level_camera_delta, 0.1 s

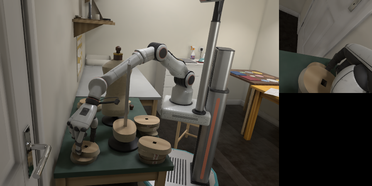R -206 560 830, -1 100 -1, -34 -1 -94, 55, tips 21 14 177, 21 117 178, 9 64 89, -15 61 79, -31 59 72. Base. Camera 608, 3 32 95, 100 -8 0

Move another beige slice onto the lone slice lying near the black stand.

R499504501499500500485t503543492i504457491m500500500r500500500l501500500 B500500500
